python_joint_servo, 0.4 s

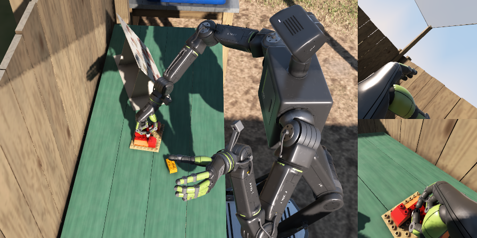R joints 72 43 -110 80 87 -14 27, 538 -155 51, -12 36 -93, 95 31 0, 4, tips 18 33 107, 19 58 108, 7 44 65, -10 43 58, -22 41 53. L joints 29 42 14 138 -14 -76 105, 433 445 623, 98 9 16, 14 -92 -35, 96, tips 15 12 123, 21 -106 124, 4 -106 125, -13 -107 122, -28 -104 102. Torso joints 454. Base. Camera 457 1074 1512, -3 -67 -74, -100 3 2
right.servo_j([1.259, 0.745, -1.916, 1.397, 1.513, -0.251, 0.463])
right.gripper.move(0.004)
right.move_thumb(0.018, 0.033, 0.107)
right.move_index(0.019, 0.058, 0.108)
right.move_middle(0.007, 0.044, 0.065)
right.move_ring(-0.010, 0.043, 0.058)
right.move_little(-0.022, 0.041, 0.053)
left.servo_j([0.511, 0.728, 0.252, 2.415, -0.240, -1.328, 1.837])
left.gripper.move(0.096)
left.move_thumb(0.015, 0.012, 0.123)
left.move_index(0.021, -0.106, 0.124)
left.move_middle(0.004, -0.106, 0.125)
left.move_ring(-0.013, -0.107, 0.122)
left.move_little(-0.028, -0.104, 0.102)
torso.move(0.454)
base.move(0.000, 0.000, 0.000)

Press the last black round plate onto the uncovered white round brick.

right.servo_j([1.246, 0.739, -1.913, 1.382, 1.528, -0.246, 0.443])
right.gripper.move(0.000)
right.move_thumb(0.018, 0.035, 0.105)
right.move_index(0.020, 0.054, 0.105)
right.move_middle(0.007, 0.044, 0.066)
right.move_little(-0.021, 0.041, 0.053)
left.servo_j([0.513, 0.728, 0.250, 2.413, -0.242, -1.328, 1.838])
